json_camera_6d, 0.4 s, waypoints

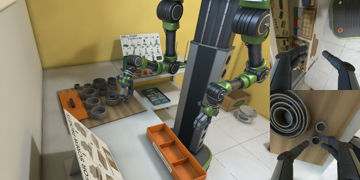R -54 46 1103, -4 86 50, 58 -39 71, 31, tips 0 -24 146, 12 23 146, -12 23 146. L 371 213 993, -43 87 25, 75 19 63, 40, tips 0 29 145, 12 -28 147, -12 -28 147. Base. Camera 1450, 4 -86 -51
{"right": {"position": [-0.054, 0.046, 1.103], "rotation": [-0.813, -0.318, 0.487, 0.581, -0.392, 0.713], "gripper": 0.031, "thumb": [0.000, -0.024, 0.146], "index": [0.012, 0.023, 0.146], "middle": [-0.012, 0.023, 0.146]}, "left": {"position": [0.371, 0.213, 0.993], "rotation": [-0.500, -0.455, 0.737, 0.753, 0.193, 0.629], "gripper": 0.040, "thumb": [0.000, 0.029, 0.145], "index": [0.012, -0.028, 0.147], "middle": [-0.012, -0.028, 0.147]}, "base": [0.000, 0.000, 0.000]}

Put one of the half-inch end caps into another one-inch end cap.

{"right": {"position": [-0.055, 0.058, 1.110], "rotation": [-0.813, -0.319, 0.486, 0.581, -0.390, 0.714], "gripper": 0.013, "thumb": [0.000, -0.012, 0.146], "index": [0.012, 0.012, 0.147], "middle": [-0.012, 0.012, 0.147]}, "left": {"position": [0.371, 0.213, 0.993], "rotation": [-0.499, -0.456, 0.737, 0.752, 0.194, 0.630], "gripper": 0.039, "thumb": [0.000, 0.029, 0.145], "index": [0.012, -0.028, 0.147], "middle": [-0.012, -0.028, 0.147]}, "base": [0.000, 0.000, 0.000]}
